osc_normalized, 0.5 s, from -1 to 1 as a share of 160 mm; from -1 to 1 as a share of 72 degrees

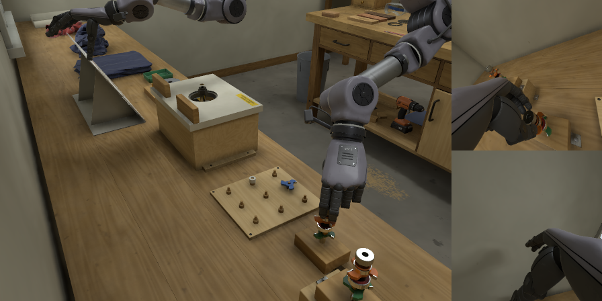R 679 -173 1189, 58 -12 -80, 66 -50 56, 96, tips 15 -12 123, 26 105 124, 5 106 125, -16 106 122, -40 102 103. L 351 527 975, 0 -1 -100, -73 -69 1, 28, tips 15 -25 124, 22 -69 125, 5 -68 126, -11 -40 66, -27 -37 59. Base. Camera 795 921 1463, -40 -75 -53, -87 49 -3

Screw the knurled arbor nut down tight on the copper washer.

[0.000, 0.000, 0.000, 0.000, 0.000, 0.000, -1.00, 0.000, 0.000, 0.000, 0.000, 0.000, 0.000, 0.000, 0.000, 0.000, 0.000, 0.000, 0.000, 0.000, 0.000, 0.000, 0.001, 0.002, -0.001, -0.001, -0.003, 0.835, 0.41, 0.000, 0.000, 0.000, 0.000, 0.000, 0.000, 0.000, 0.000, 0.000, 0.000, 0.000, 0.000, 0.000, 0.000, 0.000, 0.000, 0.000, 0.000]
